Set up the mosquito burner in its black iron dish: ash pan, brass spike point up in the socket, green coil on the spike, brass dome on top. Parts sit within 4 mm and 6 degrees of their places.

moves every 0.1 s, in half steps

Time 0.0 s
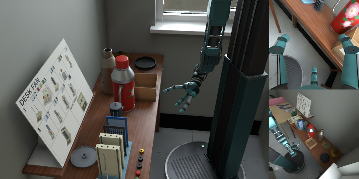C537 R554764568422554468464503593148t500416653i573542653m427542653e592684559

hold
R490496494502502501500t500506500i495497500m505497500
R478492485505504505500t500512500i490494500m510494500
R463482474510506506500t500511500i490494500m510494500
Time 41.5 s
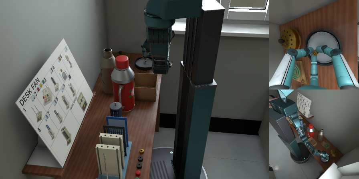C537 R513754684467587537557550435011t500489649i513508651m487508651e534714586

R500500500499502498500i481492489m519492489
R498506501497502497500i481492489m519492489
R496512501493500498500i481492489m519492489
R498518501i481492489m519492489
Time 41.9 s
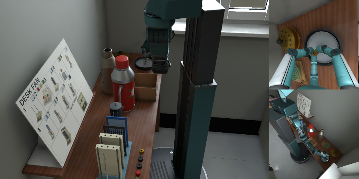C537 R513756685468588535557547433011t500489649i513508651m487508651e534713587

R500520500497500499500i481492489m519492489
R499522498497500499500i481492489m519492489
R499522498i481492489m519492489
R500518500i481492489m519492489
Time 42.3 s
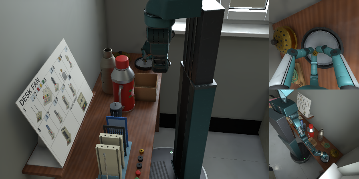C537 R513760684469589534558546432011t500489649i513508651m487508651e534713588

R500514500i481492489m519492489
R500508500i481492489m519492489
R500504500i481492489m519492489
Ri481492489m519492489
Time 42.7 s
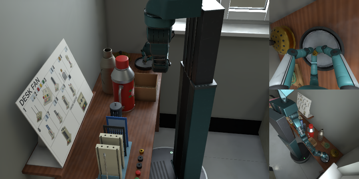C537 R513763685469589534558546432011t500489649i513508651m487508651e534713588

Ri481492489m519492489
Rt500503498i485494492m515494492
Rt500501500i495498498m505498498
Rt500499500i501500500m499500500
Rt500499500
Rt500498500i501501500m499501500
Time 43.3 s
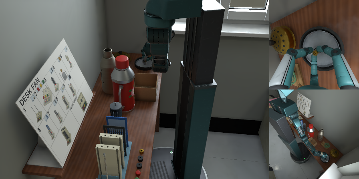C537 R513762685469589534558546432014t500488650i515509652m485509652e534713588

Rt500497500i502501500m498501500
Rt500494501i505503500m495503500
Rt500492502i506504500m494504500
Rt500492502
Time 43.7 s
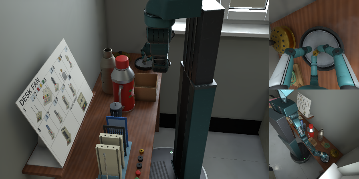C537 R513763685469589534558546432024t500482650i519511652m481511652e534713588

Ri502501501
R500496500t500497501m499500501
R503486497t500498501
R504474494t500495501i503502500m498501501
